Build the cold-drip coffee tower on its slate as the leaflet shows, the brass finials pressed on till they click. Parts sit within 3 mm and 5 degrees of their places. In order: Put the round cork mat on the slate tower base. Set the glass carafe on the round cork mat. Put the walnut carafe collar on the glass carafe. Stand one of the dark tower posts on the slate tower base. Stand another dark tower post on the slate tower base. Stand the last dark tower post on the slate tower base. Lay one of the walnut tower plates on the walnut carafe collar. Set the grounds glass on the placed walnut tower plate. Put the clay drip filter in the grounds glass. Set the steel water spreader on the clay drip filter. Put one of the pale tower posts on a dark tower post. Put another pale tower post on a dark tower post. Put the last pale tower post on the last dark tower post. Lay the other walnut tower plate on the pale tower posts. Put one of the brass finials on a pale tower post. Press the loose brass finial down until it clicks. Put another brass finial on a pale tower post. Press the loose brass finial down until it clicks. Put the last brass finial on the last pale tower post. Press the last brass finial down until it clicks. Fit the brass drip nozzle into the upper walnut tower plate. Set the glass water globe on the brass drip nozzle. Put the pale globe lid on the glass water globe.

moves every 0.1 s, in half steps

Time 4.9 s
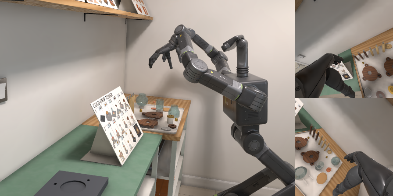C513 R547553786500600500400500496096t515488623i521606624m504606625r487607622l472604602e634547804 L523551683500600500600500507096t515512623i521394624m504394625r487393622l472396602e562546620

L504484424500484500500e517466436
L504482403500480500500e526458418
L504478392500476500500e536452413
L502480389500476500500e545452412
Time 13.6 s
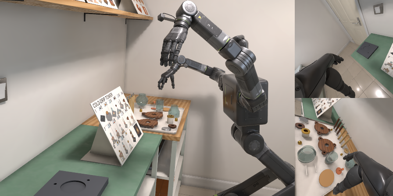C513 R542604789500600500413500450096t515491624i524602626m506604626r490540566l479539559e635576810 L523529548500600500544500590096t515512623i521394624m504394625r487393622l472396602e599526567

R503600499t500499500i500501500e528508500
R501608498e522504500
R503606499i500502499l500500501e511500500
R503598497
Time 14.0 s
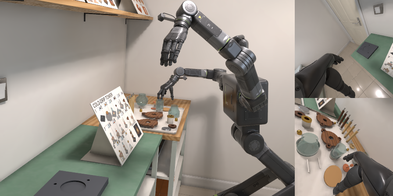C513 R542626789500600500413500450095t515491624i524600626m506603626r490541566l479539560e638577810 L523529548500600500544500590096t515512623i521394624m504394625r487393622l472396602e599526567

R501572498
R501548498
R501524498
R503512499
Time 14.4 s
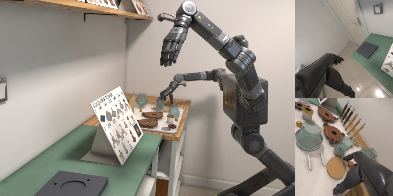C513 R542635789500600500413500450095t515491624i524598627m506603626r490541566l479539560e638577810 L523529548500600500544500590096t515512623i521394624m504394625r487393622l472396602e599526567

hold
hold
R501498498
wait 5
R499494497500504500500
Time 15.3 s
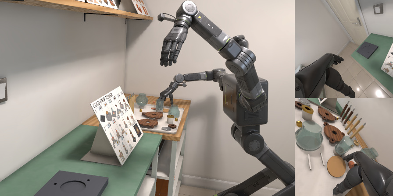C513 R542636789500600500413500450095t515491624i524598627m506603626r490541566l479539560e638577810 L523529548500600500544500590096t515512623i521394624m504394625r487393622l472396602e599526567

R498488495500512500500
R497482490500520500500
R497478486500528500500
R496476483500534500500
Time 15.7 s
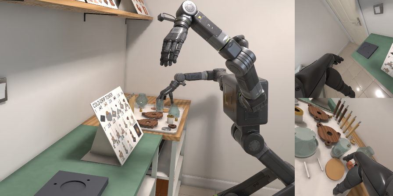C513 R541633786500600500406500465095t515491624i524598627m506603626r490541566l479539560e639576810 L523529548500600500544500590096t515512623i521394624m504394625r487393622l472396602e599526567

R495478485500536500500
R495482485500536500500
R496488483500534500500
R496502483500532500500
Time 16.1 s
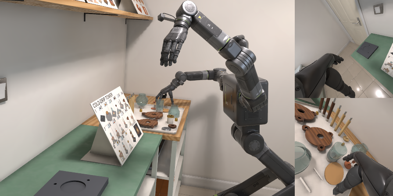C513 R540630784500600500401500489095t515491624i524598627m506603626r490541566l479539560e639576810 L523529548500600500544500590096t515512623i521394624m504394625r487393622l472396602e599526567

R496516488500528500500
R497524492500518500500
R500524496500508500500
R503518499
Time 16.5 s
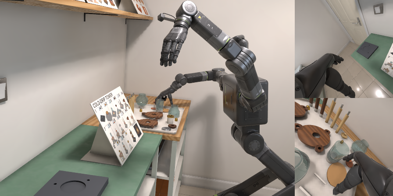C513 R539635782500600500400500500095t515491624i524598627m506603626r490541566l479539560e637576810 L523529548500600500544500590096t515512623i521394624m504394625r487393622l472396602e599526567

R503510499
hold
hold
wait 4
R502508501
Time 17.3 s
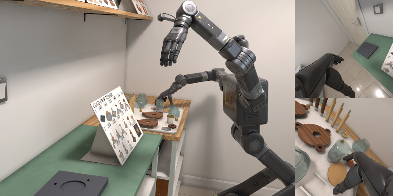C513 R539636782500600500400500500095t515491624i524598627m506603626r490541566l479539560e637576810 L523529548500600500544500590096t515512623i521394624m504394625r487393622l472396602e599526567

R502516501
R502522501
R500522500t500504501i500503499m500498500
R500516500t500506501i500501499m500496500
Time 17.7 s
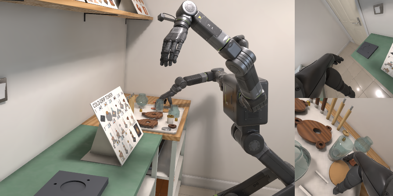C513 R539641783500600500400500500092t515493624i524598627m506602626r490541566l479539560e636576810 L523529548500600500544500590096t515512623i521394624m504394625r487393622l472396602e599526567

R501508498t500506500i500501499m500496500
Rt500504500i500502499m500495500
R503502499501500498500t500503499i500503498m500495500
Rt500499500m500495500
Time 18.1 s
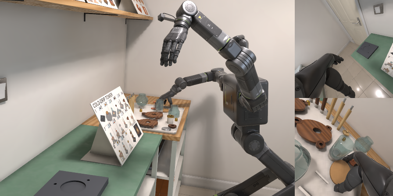C513 R539641783499600500400499500085t515498624i523596627m506598625r490541566l479539560e636576810 L523529548500600500544500590096t515512623i521394624m504394625r487393622l472396602e599526567

Rt500499500i501508498m500495500
Rm500494500
hold
Rm500494500
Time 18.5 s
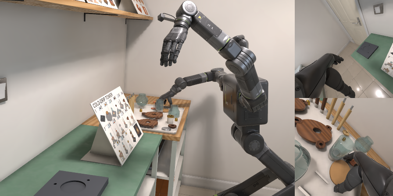C513 R539641783500600500400500500088t515496624i524604625m506594625r490541566l479539560e636576810 L523529548500600500544500590096t515512623i521394624m504394625r487393622l472396602e599526567

Rm500494501
hold
Rt500505501i500498501m500498501r500500499l500500499
Rt500510501i499496501m500497500r500500497l500500497
Rt500509501l501500497
Rm500496500r500500497
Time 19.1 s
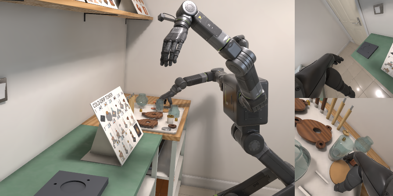C513 R539641783499600500400499500083t515499625i523600626m506594625r490541564l479539557e636576810 L523529548500600500544500590096t515512623i521394624m504394625r487393622l472396602e599526567

Rm500495500r500500497l501501497
hold
Rr500500497l500500498
R503500499r500500497l500500498
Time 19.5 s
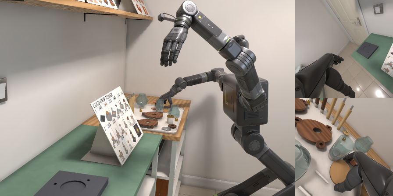C513 R539641783500600500400500500083t515499625i523600626m506594625r491540561l479540555e636576810 L523529548500600500544500590096t515512623i521394624m504394625r487393622l472396602e599526567

R503492499
R504482500
R510478506m500493500r499501499l500501499
R519480512
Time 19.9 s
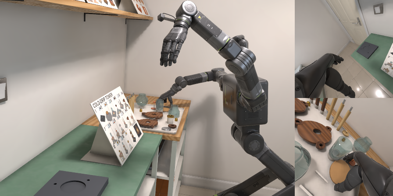C513 R540639783500600500400500500083t515499625i523600626m506594625r490541559l479540553e637576810 L523529548500600500544500590096t515512623i521394624m504394625r487393622l472396602e599526567

R524476516e529504498
R521466512r500501499l500501500e531502497
R512446507
R506430500
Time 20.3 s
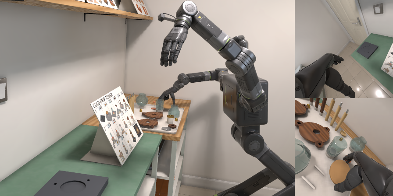C513 R544632786500600500400500500083t515499625i523600626m506593625r490542558l478541552e643576810 L523529548500600500544500590096t515512623i521394624m504394625r487393622l472396602e598526567

R498408493
R497402480
R493412452
R489428423
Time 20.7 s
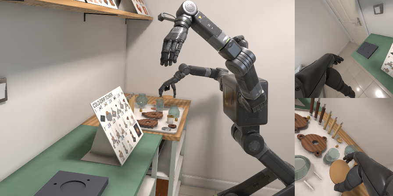C513 R543614781500600500400500500083t515499625i523600626m506593625r490542558l478541552e640576810 L524529548500600500544501590096t515512623i521394624m504394625r487393622l472396602e598526567

R488448403
R488462394
R486474392
R485480389e397494488
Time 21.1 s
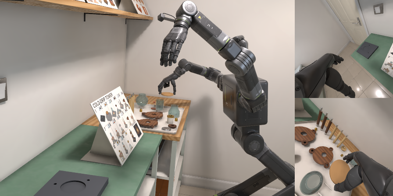C513 R540605761500600500400500500083t515499625i523600626m506593625r490542558l478541552e624577810 L523529548500600500544500590096t515512623i521394624m504394625r487393622l472396602e598526567

R486486387e393492478
R487488385e386488466
R487494385e384490457
R486490387e386486447
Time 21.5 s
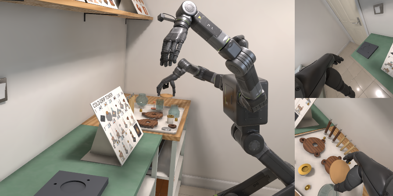C513 R537603737500600500400500500083t515499625i523600626m506593625r490542558l478541552e601575804 L523529548500600500544500590096t515512623i521394624m504394625r487393622l472396602e599526567

R488492388e389484437
R488490388
R489492386t498506500m501494500
R486490387
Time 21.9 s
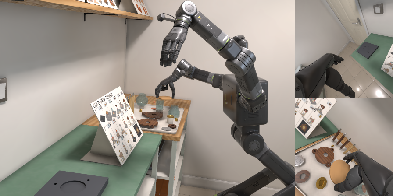C513 R534602714500600500400500500083t515499625i523600626m506593625r490542558l478541552e579571789 L523529548500600500544500590096t515512623i521394624m504394625r487393622l472396602e599526567

R486490387
R488490388e426478398
R487490390t501506501
R488490392
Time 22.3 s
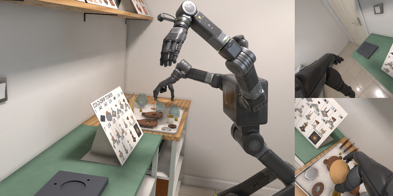C513 R531600691501600500400501500083t514499624i523600626m507594625r490542558l478541552e563567769 L523529548500600500544500590096t515512623i521394624m504394625r487393622l472396602e599526566

R490492399t501507501i500499500m499493500
R490492415
R492494437
R496496460
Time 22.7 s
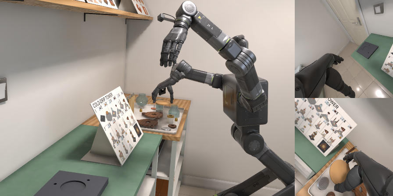C513 R528599673501600500400501500082t515499624i523599626m506593625r490542558l478541552e555566751 L523529547500600500544500590096t515512623i521394624m504394625r487393622l472396602e599526566

R498496478499500502500
R500496489
hold
hold
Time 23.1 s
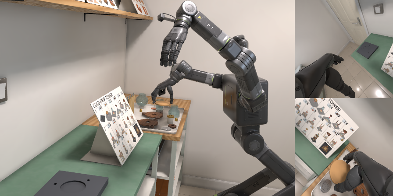C513 R528599669500600500400500500082t515499624i523599626m506593625r490542558l478541552e555565747 L523529547500600500544500590096t515512623i521394624m504394625r487393622l472396602e599526566

hold
hold
hold
R502498505
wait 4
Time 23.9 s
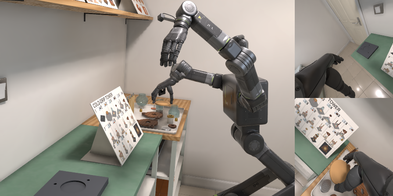C513 R528599670500600500400500500082t515499624i523599626m506593625r490542558l478541552e555565748 L523529547500600500544500590096t515512623i521394624m504394625r487393622l472396602e599526566

B501503500
B504509500
R502498501 B507515500
B509522500
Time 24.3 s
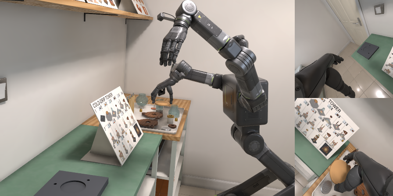C513 R527599667500600500400500500082t515499624i523599626m506593625r490542558l478541552e553565744 L522528545499600499544501590096t515512623i521394624m504394625r487393622l472396602e597526563

B512528500
B514534500
B517539500
B519544500
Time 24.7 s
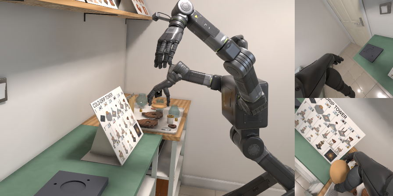C513 R522599653500600500400500500082t515499624i523599626m506593625r490542558l478541552e548566731 L517529531500600500544500590096t515512623i521394624m504394625r487393622l472396602e592526549

B521549500
B522554500
B524557500
R503498499 B526560500
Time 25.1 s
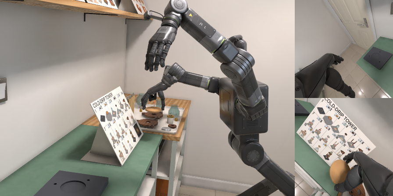C513 R513599630500600500400500500082t515499624i523599626m506593625r490542558l478541552e540566708 L508529508500600500544500590096t515512623i521394624m504394625r487393622l472396602e584526527

B527563500
B527565500
B528566500
B529567500
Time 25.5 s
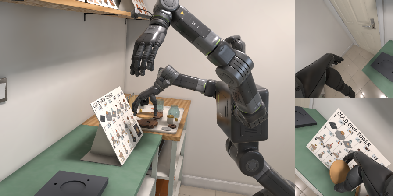C513 R502599602500600500400500500082t515499624i523599626m506593625r490542558l478541552e529566680 L498529480500600500544500590096t515512623i521394624m504394625r487393622l472396602e573526499

B528567500
R502498505500500500500 B529568500
B528565500
Rt499507501m501493500 B527564500
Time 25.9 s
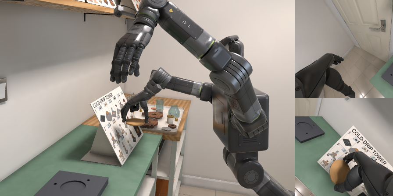C513 R491599573500600501400500500082t515499624i523599626m506593625r490542558l478541552e518566651 L486529450500600500544500590096t515512623i521394624m504394625r487393622l472396602e562526470

B526563500
B525560500
B524557500
B523553500
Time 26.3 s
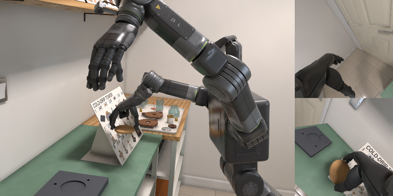C513 R482599547500600500400500500082t515499625i523599626m507593625r490542558l478541552e508566625 L477529425500600500544500590096t515512623i521394624m504394625r487393622l472396602e553526444

B521548500
B518543500
B516538500
B514532500
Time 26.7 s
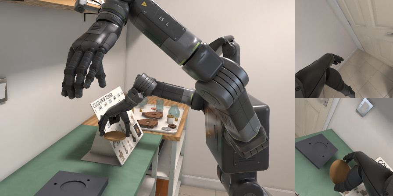C513 R474599528500600500400500500082t515499625i523599626m507593625r490542558l478541552e501566606 L469529406500600500544500590096t515512623i521394624m504394625r487393622l472396602e545526425

B511527500
B509521500
B506515500
B504508500
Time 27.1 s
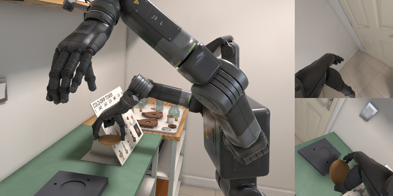C513 R471599518500600500400500500082t515499625i523599626m507593625r490542558l478541552e497566597 L466529396500600500544500590096t515512623i521394624m504394625r487393622l472396602e542526415

hold
hold
Rt501508500
hold
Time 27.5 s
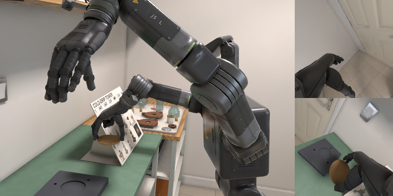C513 R471599518500600500400500500082t515499625i523599626m507593625r490542558l478541552e497566596 L466529396500600500544501590096t515512623i521394624m504394625r487393622l472396602e541526415

hold
hold
hold
Rt499506500i500496500m500495500
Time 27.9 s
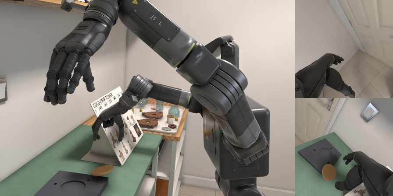C513 R470599517500600500400500500072t516506625i523599626m507587625r490542558l478541552e497566596 L465529395500600500544500590096t515512623i521394624m504394625r487393622l472396602e541526414

Rt499500500i501501499m500498500r500498508l501498506 L503496503
Rt499503500i501498499m500495500l501498507
Rt500503500i501497500m500495500r500499507
Ri500495500m500495500
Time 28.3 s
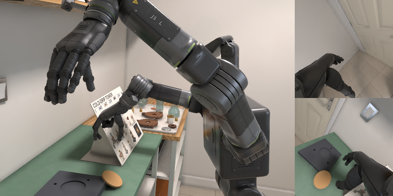C513 R470599518500600500400500500064t515510625i524595625m507581625r490540565l479539559e497566596 L465529395500600500544500590096t515512623i521394624m504394625r487393622l472396602e541526414

Rt500503500i500495500m500495500l500500501
Rt500503500i500496500m500495500
Rt500503500i500496500m500495500
Rt500503500i500495500m500495500
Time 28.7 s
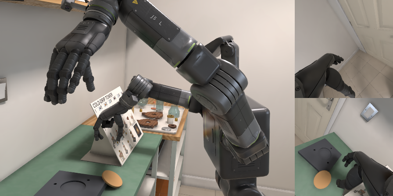C513 R470599518500600500400500500054t515513625i524590626m507575625r490540566l479539560e497566596 L465529395500600500544500590096t515512623i521394624m504394625r487393622l472396602e541526414

Rt500503500m500495500
Rt500503500i500496500m500495500
Rt500504500i500495500m500495500
Rt500504500i500495500m500495500
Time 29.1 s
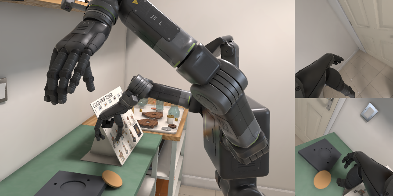C513 R470599518500600500400500500045t515517625i524584626m507569625r490540566l479539560e497566596 L465529395500600500544500590096t515512623i521394624m504394625r487393622l472396602e541526414

Rt500504500i500495500m500495500
Rt500504500i500495500m500495500
Rt500504500i500495500m500495500
Rt500505500i500495500m500495500
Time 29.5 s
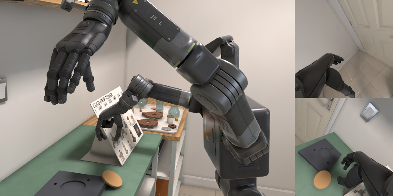C513 R470599518500600500400500500033t515522625i524577626m507563625r490540566l479539560e497566596 L465529395500600500544500590096t515512623i521394624m504394625r487393622l472396602e541526414

Rt500505500i500495500m500495500
Rt500505500i500495500m500495500
Rt500505500i500494500m500495500
Rt500505500i500494500m500494500
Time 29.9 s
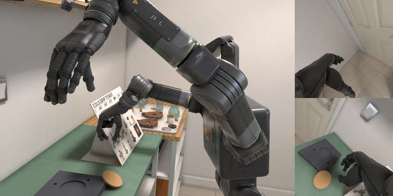C513 R470599518500600500400500500021t515528625i524571626m507556626r490540566l479539560e497566596 L465529395500600500544500590096t515512623i521394624m504394625r487393622l472396602e541526414

Rt500505500i500494500m500494500
Rt500506500i500494500
Rt500506500i500494500
Rt500506500i500494500
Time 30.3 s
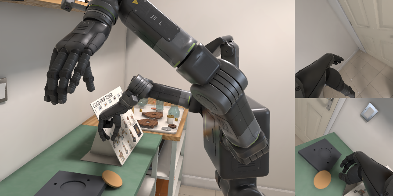C513 R470599518500600500400500500008t515534625i524563626m507550626r490540566l479539560e497566596 L465529395500600500544500590096t515512623i521394624m504394625r487393622l472396602e541526414

Ri500495500m500502500
R504500501502496501500t500494500i500502500m500513500
R504502501504490501500t500487500i500509500m500519500
R504506500505482504500t500483500i500515500m500520500
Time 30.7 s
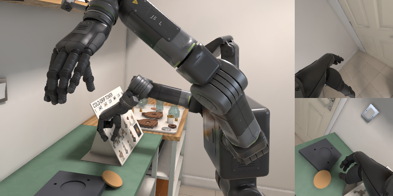C513 R471599518500600502400500497016t515531625i524563626m507562625r490540566l479539560e497566596 L465529395500600500544500590096t515512623i521394624m504394625r487393622l472396602e541526414

R507510498506472507500t500482500i500517500m500519500
R507512498508464507500t500482500i500517500m500517500
R507512498510462506500t500482500i500517500m500517500
R507514498510462506500t500482500i500517500m500517500
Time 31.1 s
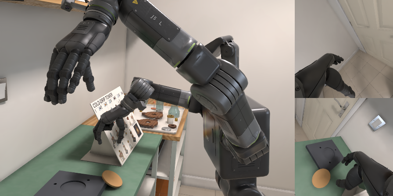C513 R471602517494600507403496474061t515509625i524585626m507585626r490540566l479539560e498567599 L465529395500600500544500590096t515512623i521394624m504394625r487393622l472396602e541526414

R510514497510462506500t500482499i500517500m500518500
R509514499510464508500
R509514499510464508500i500505499
R509514499510462506500e506502517
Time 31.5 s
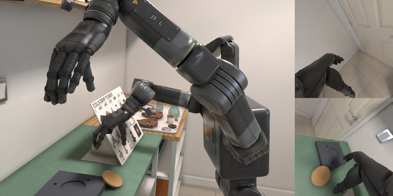C513 R472605516487598512414494450096t515491624i524602625m507603626r490540566l479539560e498569602 L465529395500600500544500590096t515512623i521394624m504394625r487393622l472396602e541526414

R509514499510462506500
R507512498510462508500
R510514497510462508500
R509514499510462506500
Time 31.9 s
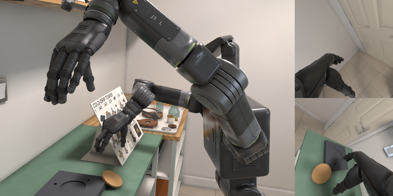C513 R473608516478596515431495428096t515491624i524602625m507603626r490540566l479539560e500570606 L465529395500600500544500590096t515512623i521394624m504394625r487393622l472396602e541526414

R509514499510462506500
R509514499509462505500
R509514499508464507500
R507514498510464508500
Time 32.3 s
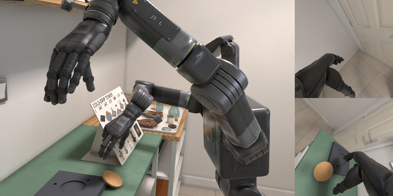C513 R474612515469594515453498412096t515491624i524602625m507603626r490540566l479539560e501572609 L465529395500600500544500590096t515512623i521394624m504394625r487393622l472396602e541526414

R509516499510462506500
R509520499510462506500
R508524501510462508500e505504510
R508534501510464508500
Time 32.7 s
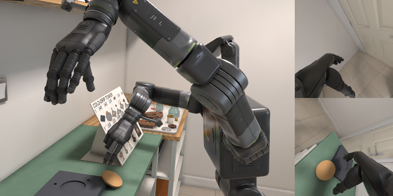C513 R476616514461591513478504403096t515491624i524602625m507603626r490540566l479539560e501574610 L465529395500600500544500590096t515512623i521394624m504394625r487393622l472396602e541526414

R506544500509464505500
R506550500507472503500
R504544501503484503500
R504530501501494503500
